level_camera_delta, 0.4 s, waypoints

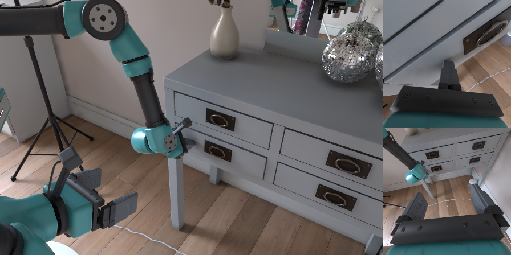R -144 430 403, 63 30 71, 76 -7 -65, 94. L -6 714 889, 70 50 51, 31 43 -85, 0. Camera 1290, 0 58 81, 100 0 0

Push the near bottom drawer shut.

L502500502500500500500
